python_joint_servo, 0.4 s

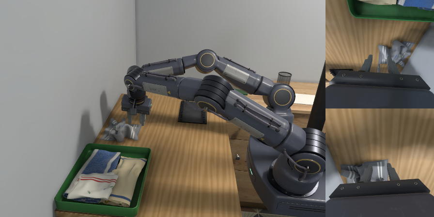R joints -1 68 7 36 -27 78 -82, 680 -185 31, 0 0 -100, -100 -4 0, 42. L joints -13 65 21 44 -24 71 -63, 643 -48 106, 7 -31 -95, 100 -1 8, 42. Torso joints 486. Base. Camera 418 987 706, 10 -88 -46, -99 -13 2
right.servo_j([-0.019, 1.190, 0.130, 0.626, -0.477, 1.370, -1.435])
right.gripper.move(0.042)
left.servo_j([-0.233, 1.138, 0.362, 0.760, -0.412, 1.233, -1.098])
left.gripper.move(0.042)
torso.move(0.486)
base.move(0.000, 0.000, 0.000)

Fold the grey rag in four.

right.servo_j([-0.014, 1.218, 0.129, 0.608, -0.478, 1.363, -1.442])
